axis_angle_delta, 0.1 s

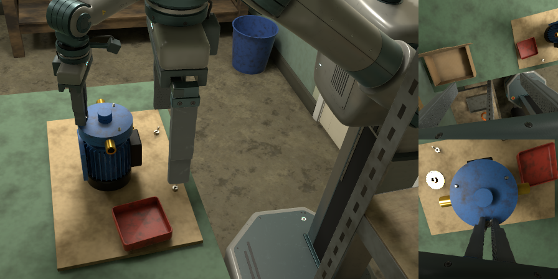R 754 5 1043, 0 0 -100, 21 98 0, 13. L 621 453 1374, 0 0 -100, 0 -100 0, 128. Camera 698 886 1761, -21 -72 -66, -97 20 9

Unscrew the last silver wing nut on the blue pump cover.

right position: -0.1 0.1 0.0; rotation: 0.00 0.00 1.00 35.0; gripper: 0.0
left position: 0.0 0.0 0.0; rotation: 0.56 -0.83 0.00 0.1
